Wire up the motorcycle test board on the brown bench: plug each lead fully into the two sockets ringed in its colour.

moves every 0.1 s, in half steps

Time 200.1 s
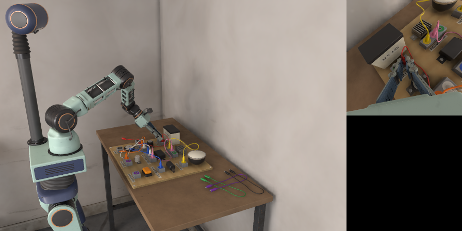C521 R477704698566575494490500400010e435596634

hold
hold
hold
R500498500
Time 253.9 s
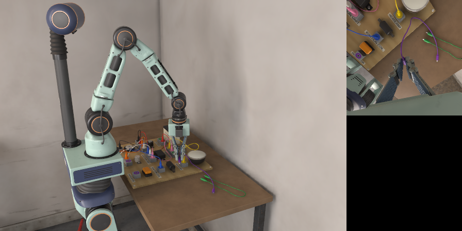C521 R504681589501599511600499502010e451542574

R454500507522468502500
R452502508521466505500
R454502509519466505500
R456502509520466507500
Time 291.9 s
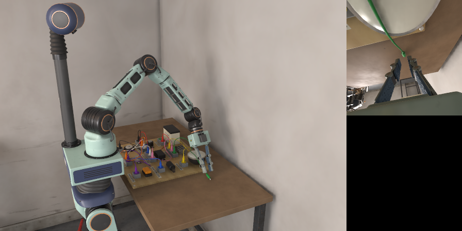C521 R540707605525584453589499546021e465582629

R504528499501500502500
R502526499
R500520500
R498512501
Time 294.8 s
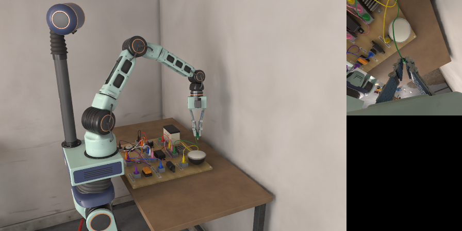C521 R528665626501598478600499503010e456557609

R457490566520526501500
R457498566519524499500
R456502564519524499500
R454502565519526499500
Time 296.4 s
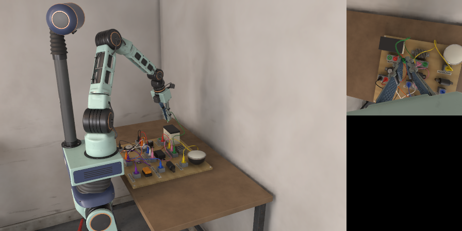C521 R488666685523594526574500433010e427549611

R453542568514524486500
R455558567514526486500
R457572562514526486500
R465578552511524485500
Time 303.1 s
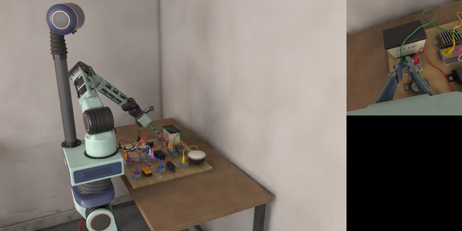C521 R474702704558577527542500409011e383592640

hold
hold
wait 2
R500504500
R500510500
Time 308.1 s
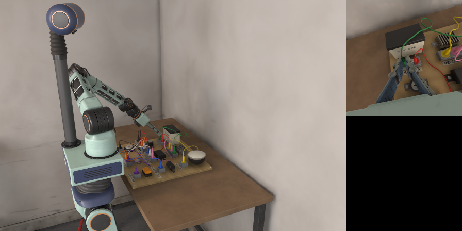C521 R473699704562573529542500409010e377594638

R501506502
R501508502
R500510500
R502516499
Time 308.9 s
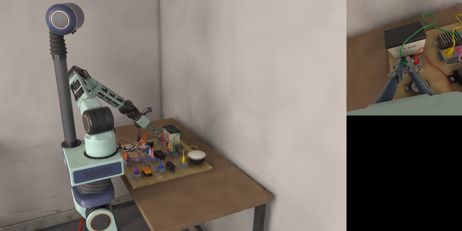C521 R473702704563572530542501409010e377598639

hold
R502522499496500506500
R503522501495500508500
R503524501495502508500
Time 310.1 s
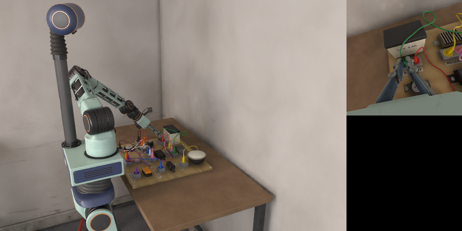C521 R474702704562573529542501409010e378597640

hold
R497510499
R497518499
R497526499
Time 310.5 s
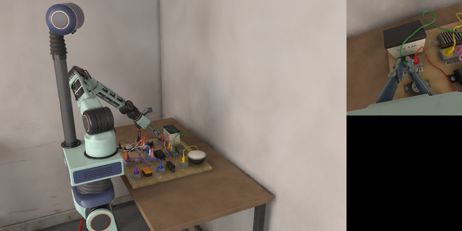C521 R474703704562572529542501409010e378597640

R496532500497500503500
R495532498
R495528498
hold
hold
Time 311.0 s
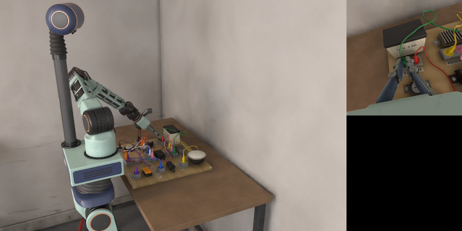C521 R474704704563572530542501409010e377599640

R493526498496506506500
R491526499496516506500
R492522501498522505500
R492520501498524505500
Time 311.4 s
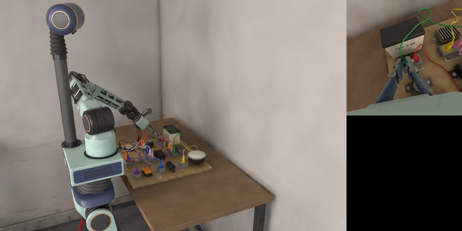C521 R473705705565573522532500405010e374605640

R492520501498524505500
R493520503500522504500
R494520500500514504500
hold
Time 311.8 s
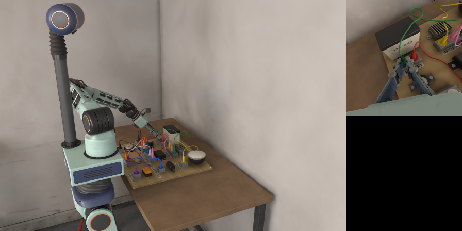C521 R473705705567573512518500402010e372613641

hold
R496508500
R498500501
R500498500
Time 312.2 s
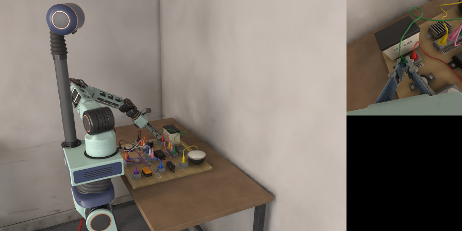C521 R473705705566574512517500402010e373612641

hold
hold
R498498501500500500511
hold
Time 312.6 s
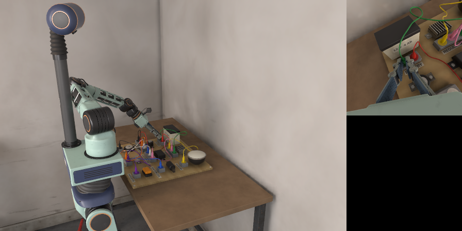C521 R473705705566575512517500402013e373611641

hold
hold
R499498498
R495492498
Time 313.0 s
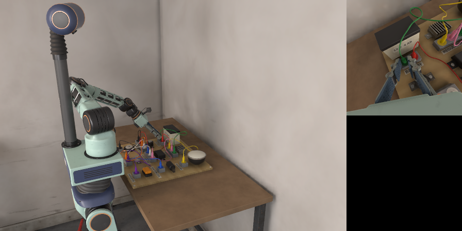C521 R473704705566575512517500402022e373611641

R491474499
R486450497
R483426496499500503500
R487410499498500511500
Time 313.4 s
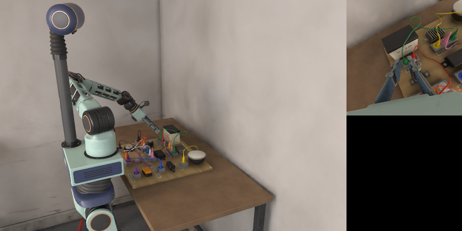C521 R469691704564576512518500402022e371604638

R491404499495500521500e533406485
R497412497495502526500e551408489
R496430500495502530500e564416492
R496448500493500533500
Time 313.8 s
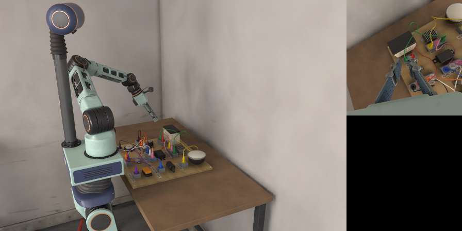C521 R468673704547588509517501401022e381583635

R496464501493500533500
R498480501495500532500
R500492500495500530500
R503498501495500526500
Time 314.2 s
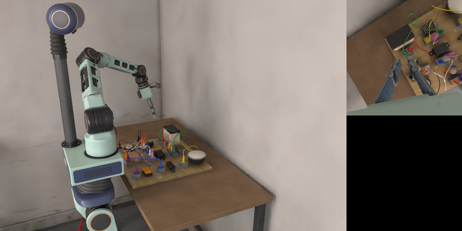C521 R468669704526596505517500402022e396574635

R501500502497500520500
R500500500499500513500
hold
R500500500
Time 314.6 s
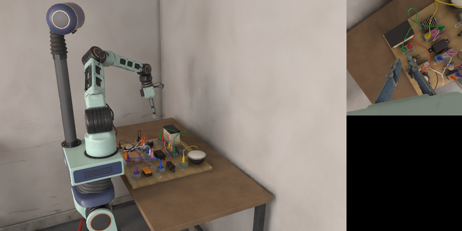C521 R468669704518598504517501401022e403573637

hold
hold
hold
hold
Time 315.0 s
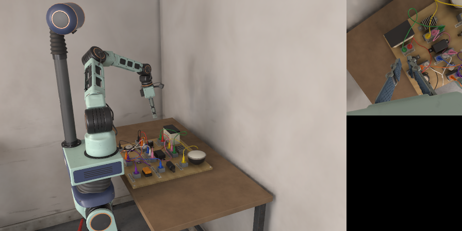C521 R468669704519598504517501401022e403573637

hold
hold
hold
hold
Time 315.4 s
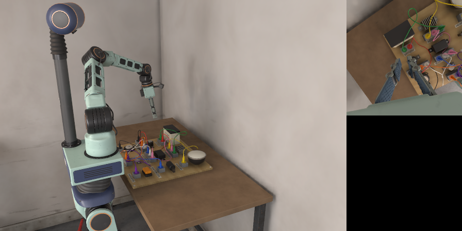C521 R468669704519598504517501401022e403573637

done
